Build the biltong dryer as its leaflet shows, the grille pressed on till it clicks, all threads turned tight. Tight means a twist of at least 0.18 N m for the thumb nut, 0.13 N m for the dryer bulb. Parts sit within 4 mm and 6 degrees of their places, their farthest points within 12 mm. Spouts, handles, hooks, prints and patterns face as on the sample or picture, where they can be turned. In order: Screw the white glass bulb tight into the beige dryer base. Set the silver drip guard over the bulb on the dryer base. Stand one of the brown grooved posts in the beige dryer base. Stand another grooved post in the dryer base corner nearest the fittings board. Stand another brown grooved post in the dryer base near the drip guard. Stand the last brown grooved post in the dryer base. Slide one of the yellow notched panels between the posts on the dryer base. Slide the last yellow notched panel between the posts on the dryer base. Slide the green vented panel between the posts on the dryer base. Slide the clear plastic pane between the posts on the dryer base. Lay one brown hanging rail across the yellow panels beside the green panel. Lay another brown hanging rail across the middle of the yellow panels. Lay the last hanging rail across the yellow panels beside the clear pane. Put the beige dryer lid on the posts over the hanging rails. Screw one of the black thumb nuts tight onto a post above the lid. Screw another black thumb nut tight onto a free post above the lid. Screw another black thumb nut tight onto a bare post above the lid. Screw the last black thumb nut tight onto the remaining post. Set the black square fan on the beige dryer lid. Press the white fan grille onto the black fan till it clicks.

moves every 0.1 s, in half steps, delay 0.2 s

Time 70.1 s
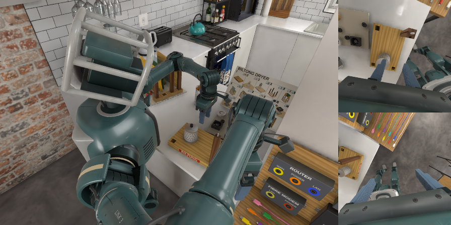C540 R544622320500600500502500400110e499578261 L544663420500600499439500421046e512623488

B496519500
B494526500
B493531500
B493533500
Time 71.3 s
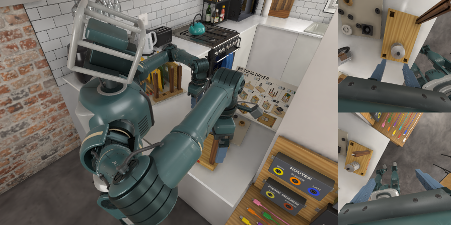C540 R537622347500600500502500400110e493578288 L537663447501600499439500421046e506623514

hold
hold
hold
hold
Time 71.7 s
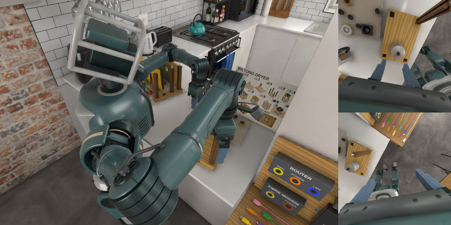C540 R538622346500600500502500400110e493578287 L538663447500600499439500421046e506623514

hold
hold
L494500544500472500500
L490498590500442500500
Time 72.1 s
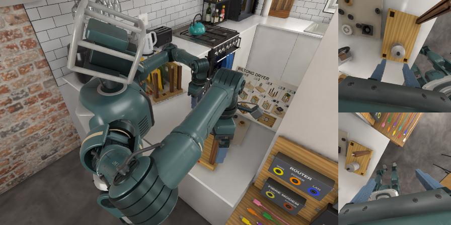C540 R538622346500600500502500400110e493578287 L538663447500600499439500421046e506623514

L486498613500428500500
L484498611500428500500
L487498607500428500500
L489498608500428500500
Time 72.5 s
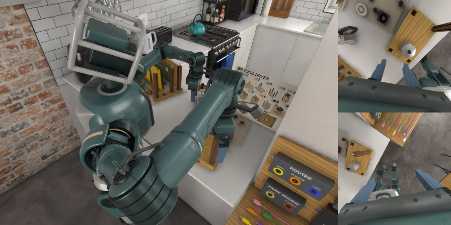C540 R538622347500600500502500400110e493578287 L535663467501600499480500402046e488624525

L486500609500430500500
L486500609502430500500
L486498609502428500500
L489498608500428500500
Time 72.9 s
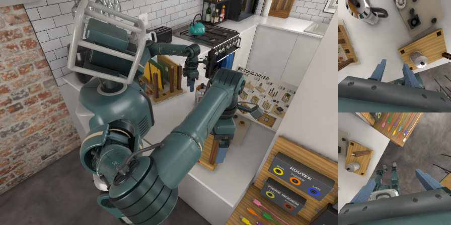C540 R538622347500600500502500400110e493578287 L532663490501600500532500405046e470624530

L488498610500430500500
L486498609500430500500
L486498609502430500500
L487498607502430500500
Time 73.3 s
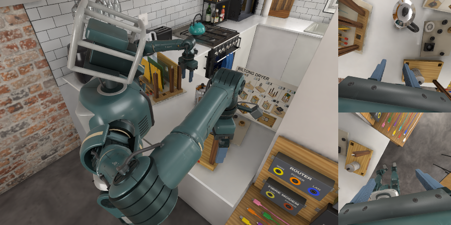C540 R538622346500600500502500400110e493578287 L530662511501600500571499429046e460624531

L487500607502430500500
L486500609500430500500
L488498610500430500500
L489498608500428500500
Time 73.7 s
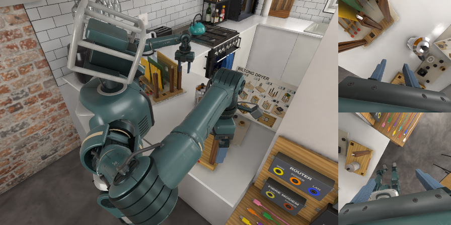C540 R538622346500600500502500400110e493578287 L527662536500600500598500480046e453624531

L489498608502428500500
L489498608502430500500
L491498596502438500500
L492500580502448500500
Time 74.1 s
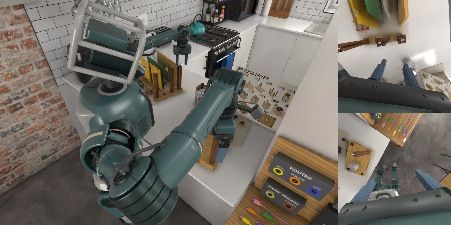C540 R538622346500600500502500400110e493578287 L524662559500600500595500532046e456624531

L496500546502470500500
hold
hold
hold
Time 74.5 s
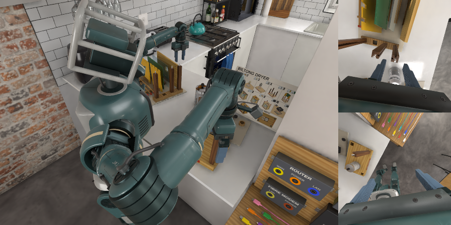C540 R538622347500600500502500400110e493578287 L523662570499600500584501554046e461624531

hold
hold
L502500500
L502498500
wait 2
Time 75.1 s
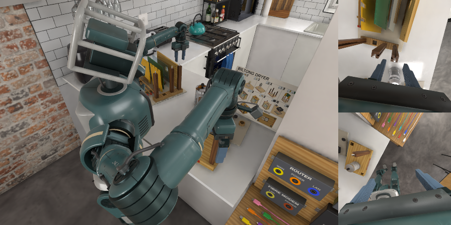C540 R538622346500600500502500400110e493578287 L523662570499600501584500554046e461624531

hold
L500530500
L498560500
L498576502498500500500
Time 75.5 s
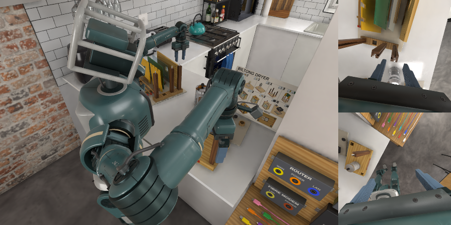C540 R538622346500600500502500400110e493578287 L523663570499600501585500553046e461624531

L498574500
L500570500
L500564500
L500540500
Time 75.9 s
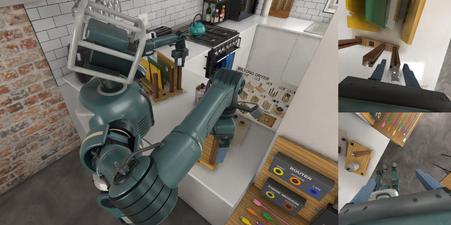C540 R538622346500600500502500400110e493578287 L523679570499600500585501553046e458625531

hold
hold
L500498500500500500460
L500500500500500500460
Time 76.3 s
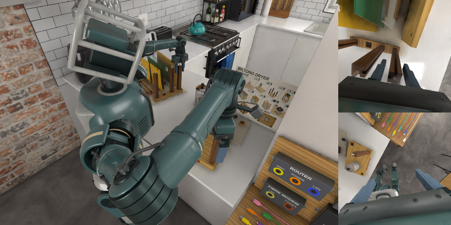C540 R538622347500600500502500400110e493578287 L523684570499600500585501553046e458625531

L500500500500500500460
L500500500500500500463
hold
hold
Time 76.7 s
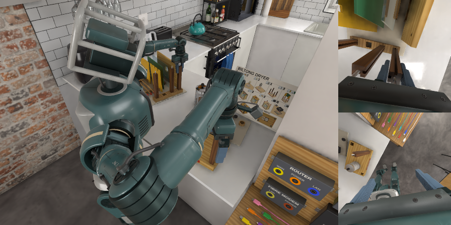C540 R538622346500600500502500400110e493578287 L523684570499600500585501553024e458625531

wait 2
L500470500
L500440498
L505422485
L512422468500498500500
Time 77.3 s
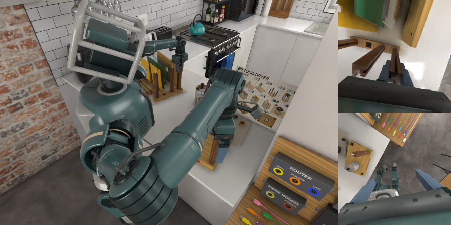C540 R538622347500600500502500400110e493578287 L523680570499600500585500553024e458625531

L521424449500496500500
L529424432500494500500
L532424422500494500500
L532428424500494500500
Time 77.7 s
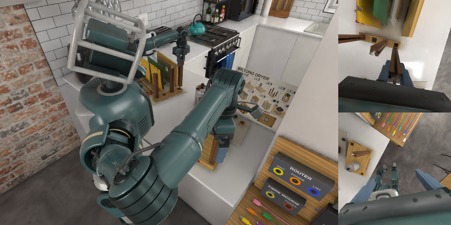C540 R538622347500600500502500400110e493578287 L526664562500600500583500555024e459624531

L524446443
L517464460
L512474470498498500500
L512476470
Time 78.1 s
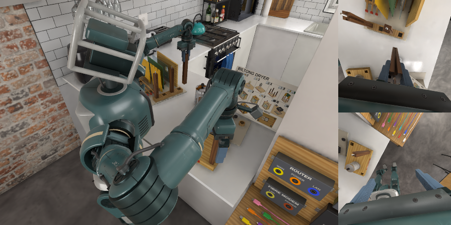C540 R538622346500600500502500400110e493578287 L532651549500600501581500558024e464624531

Re500500500 L514476468500498500500e513486498
L521480451500496502500e517480495
L532480422500492500500
L540488402500492500500
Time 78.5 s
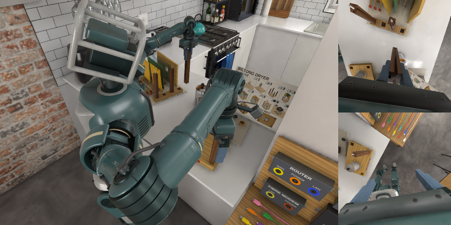C540 R538622347500600500502500400110e493578287 L534647543500600500581500559024e467623531

L543496396500494500500
L543500396500494500500
L543500398498492500500
L543508398498492500500e552488483
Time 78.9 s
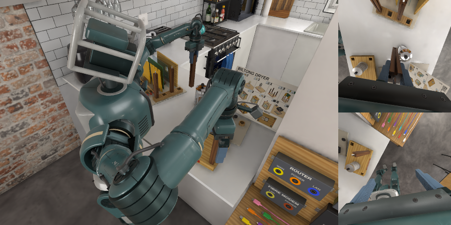C540 R538622346500600500502500400110e493578287 L543644522500600501577500563024e476620529

L542520400500492500500
L542528400500492500500
L542534402498492500500
L540536402498494500500
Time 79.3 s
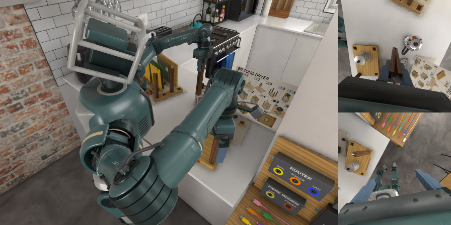C540 R538622346500600500502500400110e493578287 L552647500499600500574500568024e488619525

L540536402500494498500
L540536404500494498500
L540536404500492500500
L540538404500492500500
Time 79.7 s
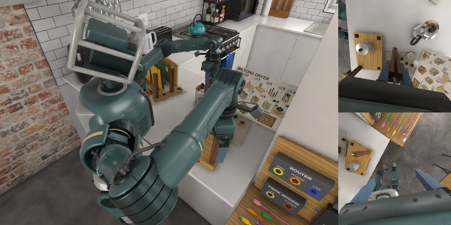C540 R538622347500600500502500400110e493578287 L560654480500600500570500571024e501620518

L542536404500492500500e561502446
L542536402498494498500
L542534402500494498500
L540536404500492500500
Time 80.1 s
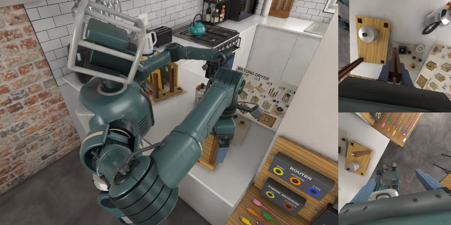C540 R538622347500600500502500400110e493578287 L568662462499600500567500575024e511621509

L540536404500488500500
L536538415
L526540434
L515530460
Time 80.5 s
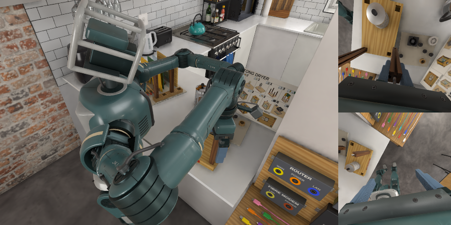C540 R538622346500600500502500400110e493578287 L577670439499600500561500579024e526624490

L507514485
hold
hold
hold
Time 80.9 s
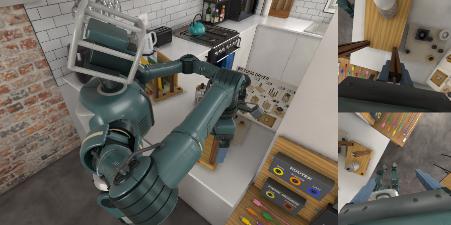C540 R538622346500600500502500400110e493578287 L580675431500600500561500579024e528626486

L500500500
hold
L498500500
L498500500
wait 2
